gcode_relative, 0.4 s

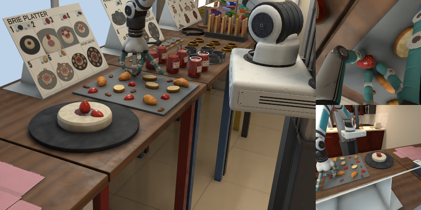R 535 -392 884, -1 0 -100, 45 89 0, 33, tips 0 -25 147, 111 -36 131, 15 20 146, -14 20 147, -113 -37 129. Camera 211 1123 1413, 13 -91 -40, -99 -16 4

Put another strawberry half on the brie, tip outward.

G91 G1 X-0.4 Y-0.1 Z-0.8 A0.0 B0.0 C0.0 S24.4
M100 (thumb) 0.0 5.9 -0.1
M100 (index) -0.8 0.0 0.9
M100 (middle) -3.1 -3.0 0.0
M100 (ring) 2.5 -4.0 -0.3
